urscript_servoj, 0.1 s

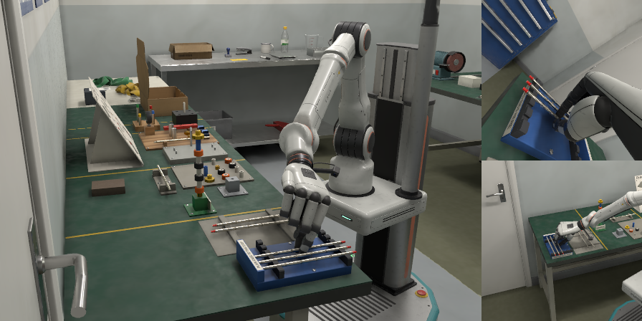R joints -23 10 119 99 30 -151, 610 348 49, 44 20 -88, 34 87 37, 0, tips 21 54 176, 23 78 178, 9 64 89, -15 61 79, -31 60 72. Torso joints 295. Base. Camera 1304 1077 600, -55 -77 -33, -81 58 0
servoj([-0.3951, 0.1789, 2.0807, 1.7311, 0.5205, -2.6391])
rq_move(255)
set_thumb([0.021, 0.054, 0.176])
set_index([0.023, 0.078, 0.178])
set_middle([0.009, 0.064, 0.089])
set_ring([-0.015, 0.061, 0.079])
set_little([-0.031, 0.060, 0.072])
set_torso([0.295])
set_base([0.000, 0.000, 0.0000])

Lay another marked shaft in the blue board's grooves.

servoj([-0.3940, 0.1753, 2.0806, 1.7218, 0.5194, -2.6297])
set_thumb([0.021, 0.055, 0.176])
set_index([0.023, 0.076, 0.177])
set_ring([-0.015, 0.062, 0.079])
set_little([-0.030, 0.059, 0.073])
set_base([0.000, 0.000, 0.0001])
